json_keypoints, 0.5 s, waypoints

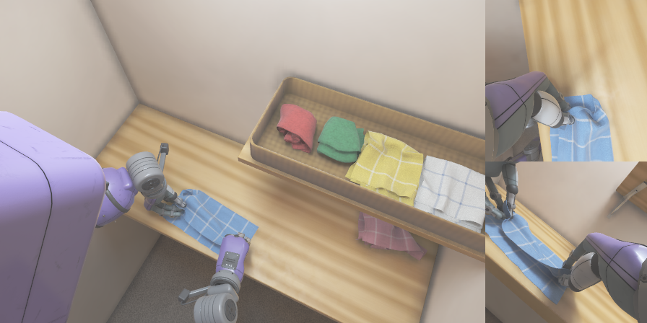R 392 -37 828, 40 8 -91, 89 20 41, 0, tips 15 42 124, 21 56 125, 3 51 125, -13 48 122. L 430 155 831, 20 -55 -81, 28 -76 59, 0, tips 16 -40 125, 21 -50 126, 4 -48 125, -13 -47 122. Base. Camera 183 -213 1748, 42 26 -87, 44 -90 -5
{"right": {"points": [344.2, -46.3, 937.2, 383.1, -38.6, 823.6, 401.0, -34.6, 831.7], "thumb": [15.4, 41.7, 123.6], "index": [20.7, 55.5, 125.3], "middle": [3.4, 50.8, 125.4], "ring": [-12.7, 48.0, 121.8]}, "left": {"points": [406.1, 220.5, 928.5, 433.3, 147.0, 837.0, 427.7, 162.2, 825.3], "thumb": [15.6, -39.6, 125.4], "index": [20.8, -49.9, 125.5], "middle": [3.9, -47.7, 124.6], "ring": [-12.7, -47.0, 121.8]}, "base": [0.0, 0.0, 0.000]}

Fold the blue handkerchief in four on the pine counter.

{"right": {"points": [339.7, -45.6, 931.9, 376.6, -37.7, 817.5, 394.6, -33.8, 825.3], "thumb": [16.5, 54.9, 118.5], "index": [20.1, 47.8, 122.4], "middle": [4.1, 45.6, 122.8], "ring": [-12.7, 47.8, 121.6]}, "left": {"points": [400.1, 220.5, 923.5, 427.1, 148.2, 831.1, 421.5, 163.6, 819.6], "thumb": [16.2, -52.2, 121.1], "index": [20.0, -41.9, 122.6], "middle": [4.1, -46.3, 123.9], "ring": [-12.7, -47.4, 121.7]}, "base": [-0.2, 0.0, 0.000]}
